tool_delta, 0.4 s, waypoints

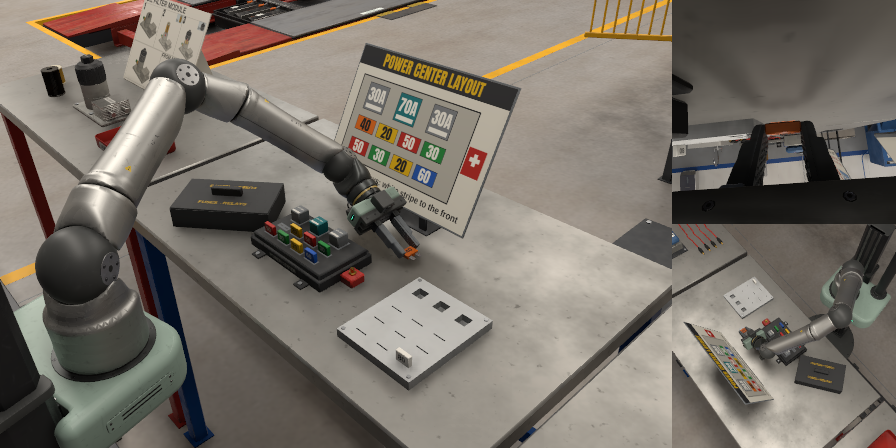R 100 737 1047, 56 51 -66, 77 -3 64, 28. Base. Camera 767, -3 54 84, 100 5 0

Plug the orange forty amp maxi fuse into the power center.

R469474433490529550473 B500500500
